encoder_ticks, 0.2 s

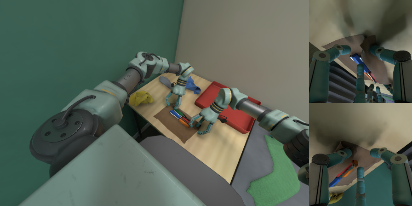R joints 79 6 -100 66 -97 97 28, 454 36 29, -44 17 -88, -90 -1 45, 45, tips 0 -30 147, 27 15 147, -27 16 147. L joints 85 27 -111 58 -99 109 -13, 508 233 28, -47 -8 -88, 88 -11 -46, 46, tips 0 31 146, 27 -16 147, -27 -15 147. Torso joints 360. Base. Camera 86 50 590, 49 41 -77, 64 -77 0
2950,2118,913,2802,943,3152,2368,45,0,-30,147,27,15,147,-27,16,147,3012,2353,782,2712,923,3289,1896,46,0,31,146,27,-16,147,-27,-15,147,360,0,0,2048

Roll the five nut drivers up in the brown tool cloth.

2949,2118,913,2801,943,3152,2367,47,0,-32,147,27,16,147,-26,15,146,3011,2353,782,2712,923,3289,1896,46,0,31,147,27,-16,147,-27,-16,146,360,0,0,2048
